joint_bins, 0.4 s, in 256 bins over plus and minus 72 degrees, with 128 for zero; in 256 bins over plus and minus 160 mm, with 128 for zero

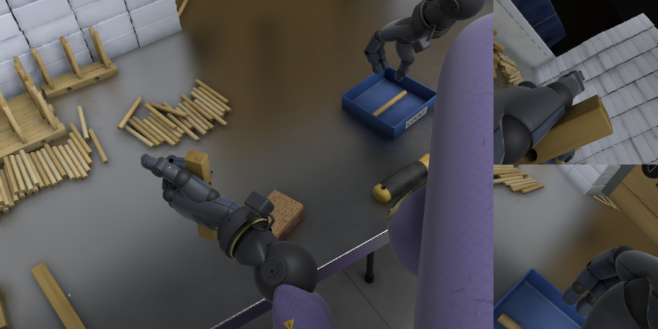R joints -32 129 -47 123 144 41 4, 282 -561 845, 2 4 -100, 84 -54 -1, 25, tips 17 20 105, 26 60 107, 7 60 107. L joints 28 -5 -55 93 -47 -29 162, 499 -160 1008, 33 -92 22, -94 -30 16, 0, tips 59 -81 67, 26 -25 63, 7 -25 63. Torso joints 330. Camera 247 283 1515, 25 -63 -74, -96 -27 -10

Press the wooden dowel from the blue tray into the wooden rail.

117 120 137 121 133 131 121 77 128 128 128 128 128 128 128 128 128 128 128 128 128 128 128 128 0 128 128 128 128 128 128 128 128 128 128
